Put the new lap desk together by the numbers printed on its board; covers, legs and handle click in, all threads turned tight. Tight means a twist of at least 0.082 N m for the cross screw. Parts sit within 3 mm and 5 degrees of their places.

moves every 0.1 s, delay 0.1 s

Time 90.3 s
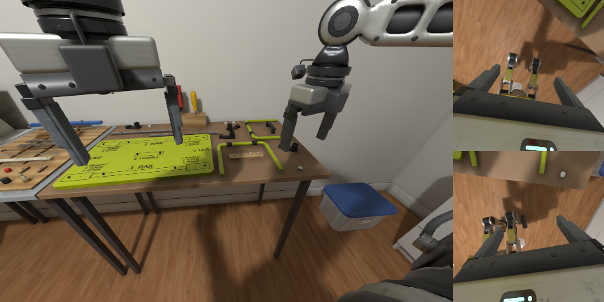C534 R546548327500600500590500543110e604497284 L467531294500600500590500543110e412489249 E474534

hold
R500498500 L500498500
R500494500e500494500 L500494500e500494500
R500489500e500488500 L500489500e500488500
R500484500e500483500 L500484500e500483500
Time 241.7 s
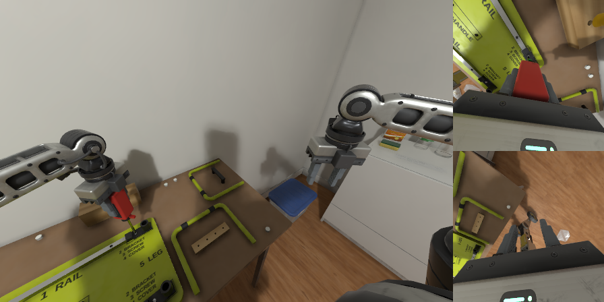C534 R565577324500600500599500490046e619529277 L420600320499600499511501599042e394547254 E474534

L500492499
L500491500
hold
hold
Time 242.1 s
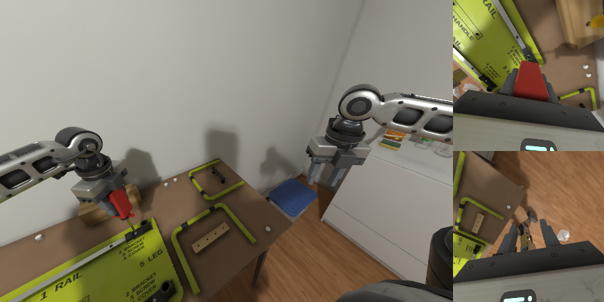C534 R565577324500600500599500490046e620529277 L420598320500600500510500599042e393546253 E475534

hold
L500489500
L501478500
L501472500
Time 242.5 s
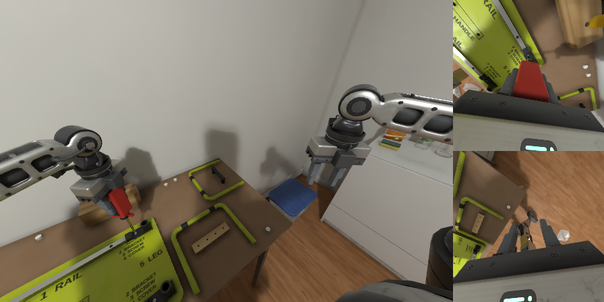C534 R565577324500600500599500490046e620529277 L420596320500600500510500599042e393545253 E474534

L500472500
L500477500
L500484500
L500491500
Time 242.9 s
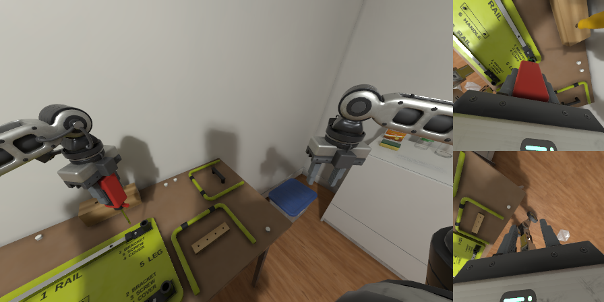C534 R565577324500600500599500490046e620529277 L420585320500600500510500599042e393540254 E475534

L500496500
hold
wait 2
B501500499
B507500489
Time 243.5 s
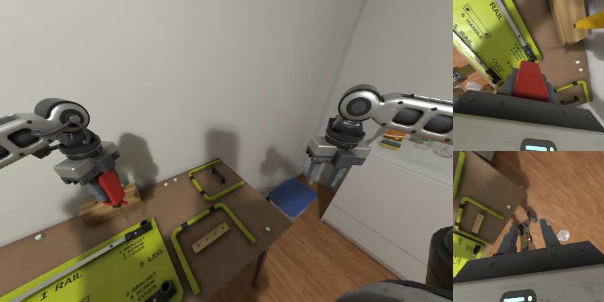C534 R565577324500600500599500490046e620529277 L420583320500600500510500599042e393539254 E475534

B517500471
R501501501 L501500502 B526499455
B531498449
B528499454
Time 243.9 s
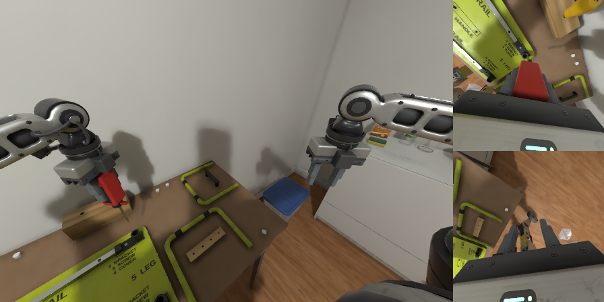C534 R565577324500600500599500490046e620529277 L420583320500600500510500599042e393539254 E475534

B519500468
B508500487
R499499498 L499498497
hold
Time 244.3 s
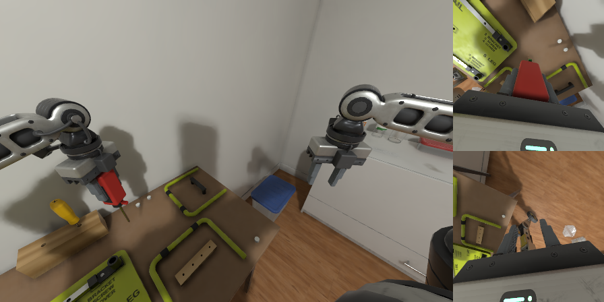C534 R565578324500600500599500490046e620529277 L420583320500600499510501599042e393539254 E475534

R500500500
hold
hold
hold
L488498497500504500500
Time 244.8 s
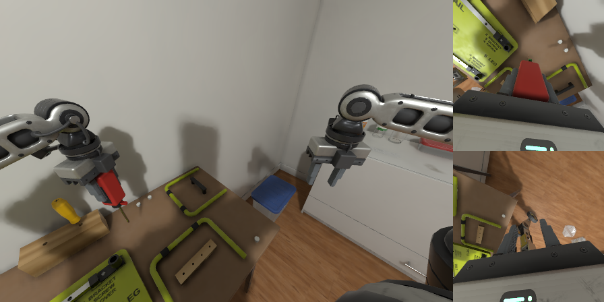C534 R565578324500600500599500490046e620529277 L420583320500600500510500599042e393539254 E474534

L473496493500508500500
L458494489500511500500
L448493487500515500500
L441493485500517500500
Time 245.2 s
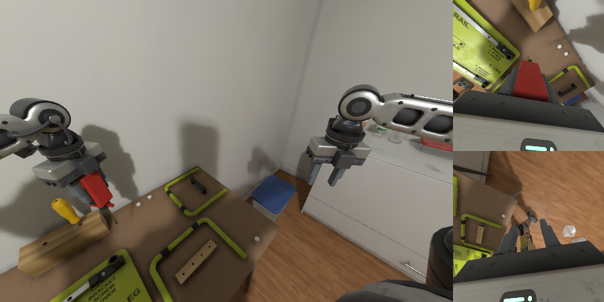C534 R565578324500600500599500490046e620529277 L409582317500600500521500598042e389539249 E475534

L439492484500518500500
L438492485500518500500
L439493485500518501500
L444500485500519501500
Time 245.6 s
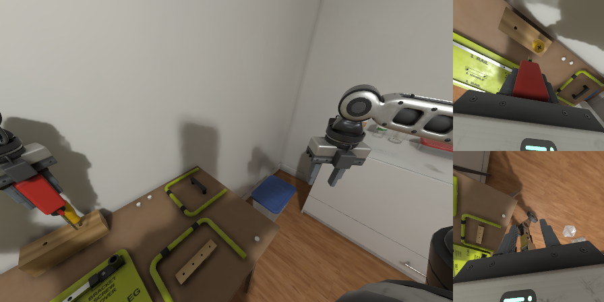C534 R565578324500600500599500490046e620529277 L383579311500600500546500589042e383537240 E475534

L451507487500519501500
L470515493500514501500
L490519498500509500500
L500513500500505500500
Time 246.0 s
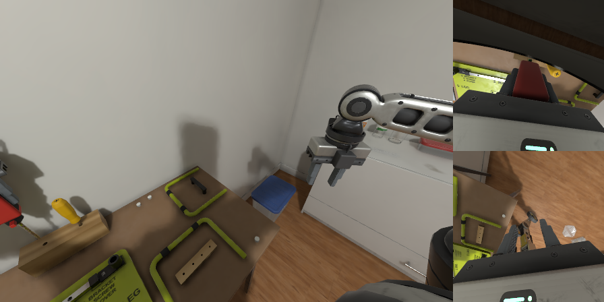C534 R565577324500600500599500490046e620529277 L362582305500600500566500575042e382537236 E474534

hold
hold
hold
L501499501
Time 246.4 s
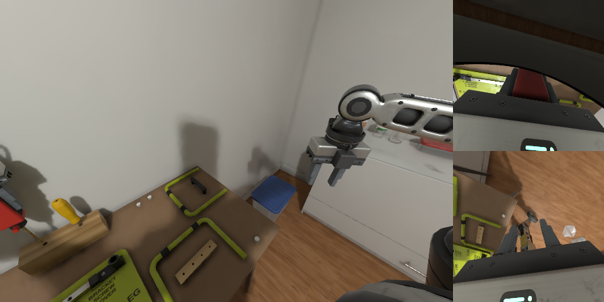C534 R565578324500600500599500490046e620529277 L362585305500600500570500572042e381538236 E474534

L501503501
L501511500
L501518500
L500521500
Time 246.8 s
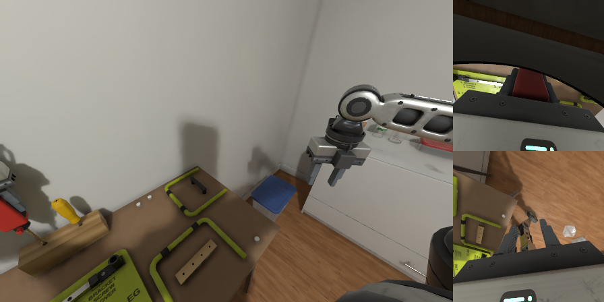C534 R565578324500600500599500490046e620529277 L362589305500600500570500572042e381539236 E474534

L500523500500501500500
L500524500
L501521500
L501516500
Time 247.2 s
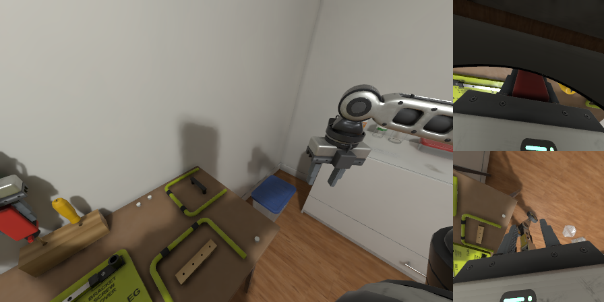C534 R565578324500600500599500490046e620529277 L362599305500600500570500571042e382543236 E475534

L501510500
hold
hold
hold
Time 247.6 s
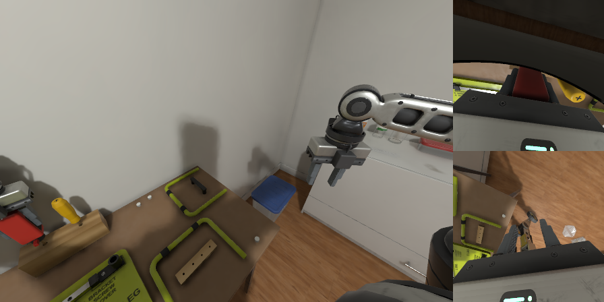C534 R565578324500600500599500490046e620529277 L362603305499600500570501571042e382546236 E474534

hold
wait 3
L500498500500500500520
hold
hold
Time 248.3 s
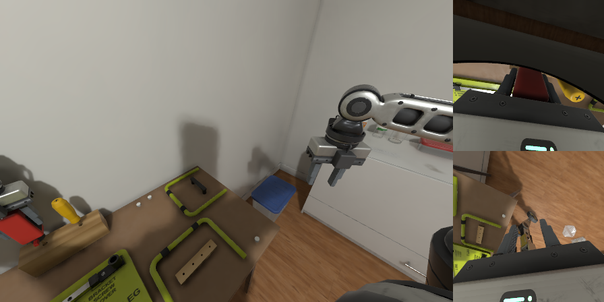C534 R565578324500600500599500490046e620529277 L362603305499600500570501571061e382546236 E475534

hold
L500496499
L500485499
L500475500
L500470500
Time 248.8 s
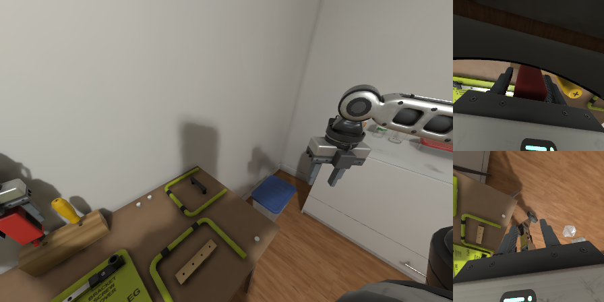C534 R565578324500600500599500490046e620529277 L362600305499600500570500571062e382544236 E475534

L500468500
L500465500
L494468495501498501474
L482475484502494502500
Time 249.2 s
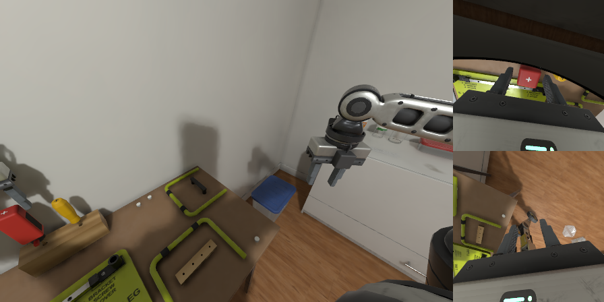C534 R565578324500600500599500490046e620529277 L362586305499600500570501571062e381538236 E475534

L469489473503491503500
L461505467504489504500
L460521466503487505500
L465534470503487505500
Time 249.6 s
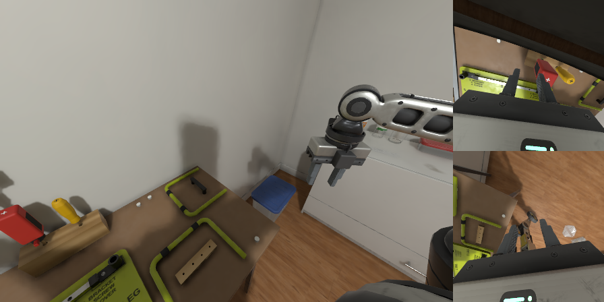C534 R565578324500600500599500490046e619529277 L348582293493600505559500581036e376538222 E474534

L470543475503488505500
L474548478503488505500
L477551480503488506500
L478552482503489506500
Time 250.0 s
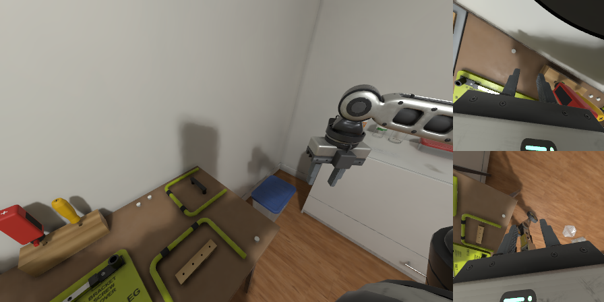C534 R565578324500600500599500490046e619529277 L337598283486599507544500590036e375543214 E474534

L479549483502489505500
L481546484502490505500
L487539489501493504500
L494529494501496502500
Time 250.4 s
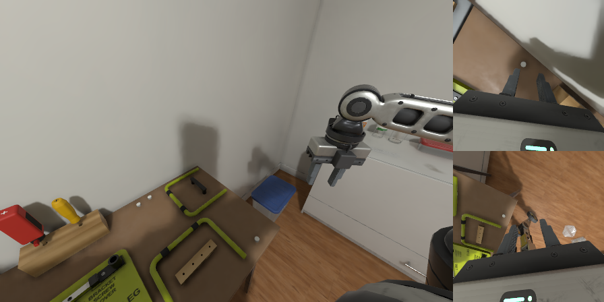C534 R565578324500600500599500490046e620529277 L328620276477597507529500596036e376550211 E475534

L498517498501498501500
hold
L500501500
hold
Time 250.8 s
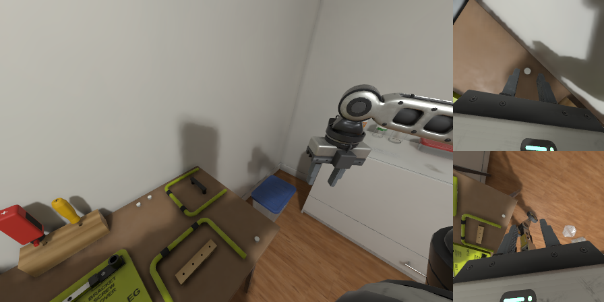C534 R565578324500600500599500490046e619529277 L326629274475597507525500597036e377553212 E475534

hold
hold
hold
L500500501
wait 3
L499512499
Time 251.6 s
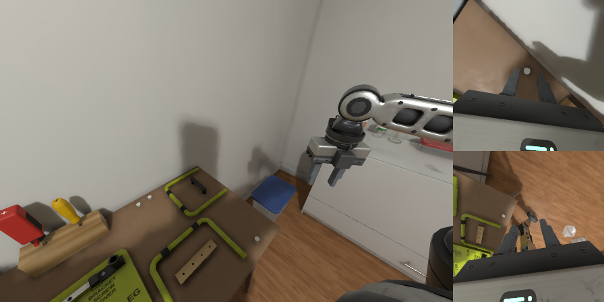C534 R565578324500600500599500490046e619529277 L326629274475597507525500597036e377553213 E474534

L499524499
L500527500499500500500
L500522500
L500513500
